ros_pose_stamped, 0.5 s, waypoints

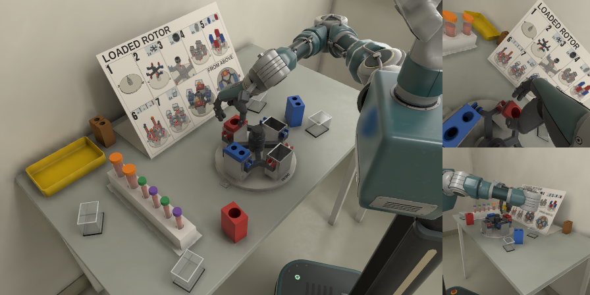R 420 -218 913, 0 0 -100, 95 -33 0, 45, tips 15 16 125, 24 76 126, 7 77 125, -10 42 57, -22 41 52. Base. Camera 263 551 1583, 17 -69 -71, -97 -23 -1
pose: {position: {x: 0.4199, y: -0.2179, z: 0.9135}, orientation: {x: 0.814, y: 0.581, z: -0.002, w: 0.001}}
gripper: {position: 0.0451}
thumb: {thumb_x: 0.0152, thumb_y: 0.0163, thumb_z: 0.1245}
index: {index_x: 0.0240, index_y: 0.0764, index_z: 0.1257}
middle: {middle_x: 0.0068, middle_y: 0.0766, middle_z: 0.1254}
ring: {ring_x: -0.0097, ring_y: 0.0423, ring_z: 0.0572}
little: {little_x: -0.0218, little_y: 0.0410, little_z: 0.0521}
base: {forward: 0.0000, left: 0.0000, turn_left: 0.000}

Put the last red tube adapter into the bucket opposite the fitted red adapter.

pose: {position: {x: 0.4346, y: -0.1479, z: 0.9179}, orientation: {x: 0.497, y: 0.868, z: -0.004, w: -0.004}}
gripper: {position: 0.0571}
thumb: {thumb_x: 0.0153, thumb_y: 0.0100, thumb_z: 0.1245}
index: {index_x: 0.0240, index_y: 0.0826, index_z: 0.1256}
middle: {middle_x: 0.0067, middle_y: 0.0829, middle_z: 0.1253}
ring: {ring_x: -0.0096, ring_y: 0.0407, ring_z: 0.0639}
little: {little_x: -0.0213, little_y: 0.0394, little_z: 0.0585}
base: {forward: 0.0000, left: -0.0001, turn_left: 0.000}
